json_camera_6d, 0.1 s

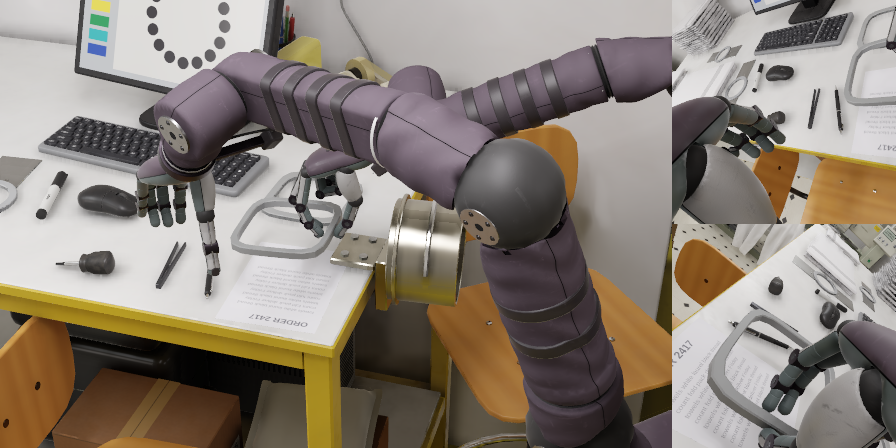R -12 5 1636, -6 83 55, -96 -21 21, 15, tips 14 26 139, 24 52 140, 7 59 140, -9 36 58, -23 36 52. L -176 20 1390, 2 85 53, 45 46 -76, 114, tips 15 24 137, 21 -109 141, 4 -109 141, -13 -110 136, -28 -111 118. Camera 965, -2 -85 -53
{"right": {"position": [-0.012, 0.005, 1.636], "rotation": [-0.288, 0.511, -0.809, -0.956, -0.205, 0.211], "gripper": 0.015, "thumb": [0.014, 0.026, 0.139], "index": [0.024, 0.052, 0.140], "middle": [0.007, 0.059, 0.140], "ring": [-0.009, 0.036, 0.058], "little": [-0.023, 0.036, 0.052]}, "left": {"position": [-0.176, 0.020, 1.390], "rotation": [0.893, -0.254, 0.371, 0.450, 0.464, -0.763], "gripper": 0.114, "thumb": [0.015, 0.024, 0.137], "index": [0.021, -0.109, 0.141], "middle": [0.004, -0.109, 0.141], "ring": [-0.013, -0.110, 0.136], "little": [-0.028, -0.111, 0.118]}}

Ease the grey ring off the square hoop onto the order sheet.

{"right": {"position": [-0.019, 0.050, 1.615], "rotation": [-0.289, 0.511, -0.810, -0.956, -0.189, 0.222], "gripper": 0.000, "thumb": [0.015, 0.043, 0.134], "index": [0.022, 0.046, 0.138], "middle": [0.006, 0.049, 0.136], "ring": [-0.009, 0.037, 0.058], "little": [-0.023, 0.036, 0.052]}, "left": {"position": [-0.176, 0.020, 1.390], "rotation": [0.893, -0.252, 0.372, 0.449, 0.465, -0.763], "gripper": 0.114, "thumb": [0.015, 0.024, 0.137], "index": [0.021, -0.109, 0.141], "middle": [0.004, -0.109, 0.141], "ring": [-0.013, -0.110, 0.136], "little": [-0.028, -0.111, 0.118]}}
